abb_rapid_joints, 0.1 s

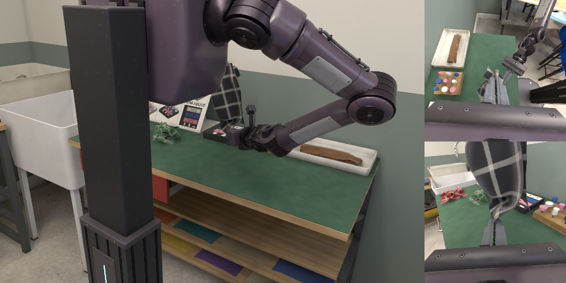R joints 46 47 -108 106 25 -1 47, 411 30 969, 48 83 -29, 87 -50 1, 2. L joints 112 61 -109 116 -47 30 69, 454 94 1199, 2 -67 -74, -100 -4 0, 2. Torso joints 876. Base. Camera -546 -568 1404, 76 53 -38, 58 -81 2
T_ROB_R: MoveAbsJ [45.9,46.9,-108.0,106.1,25.0,-1.0,46.9], vmax, fine, tool0;
T_ROB_R: g_MoveTo 1.9;
T_ROB_L: MoveAbsJ [111.8,61.4,-108.8,116.1,-46.6,29.7,69.3], vmax, fine, tool0;
T_ROB_L: g_MoveTo 2.1;
Set_torso [875.8];
Set_base [0.0,0.0,0.0];

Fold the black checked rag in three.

T_ROB_R: MoveAbsJ [55.3,52.7,-109.2,110.4,12.9,-1.2,51.4], vmax, fine, tool0;
T_ROB_R: g_MoveTo 0.0;
T_ROB_L: MoveAbsJ [111.3,61.2,-109.3,115.0,-46.4,29.8,68.0], vmax, fine, tool0;
T_ROB_L: g_MoveTo 0.0;
Set_base [0.1,-0.1,0.0];
